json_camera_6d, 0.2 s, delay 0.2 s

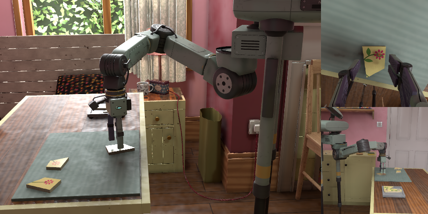R -139 105 1232, 1 95 31, -32 -29 90, 64. Base. Camera 1279, -1 -95 -30
{"arm": {"position": [-0.139, 0.105, 1.232], "rotation": [-0.948, 0.111, -0.298, -0.318, -0.286, 0.904], "gripper": 0.064}, "base": [0.000, 0.000, 0.000]}

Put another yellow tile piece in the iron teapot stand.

{"arm": {"position": [-0.139, 0.118, 1.236], "rotation": [-0.948, 0.111, -0.298, -0.318, -0.286, 0.904], "gripper": 0.064}, "base": [0.000, 0.000, 0.000]}
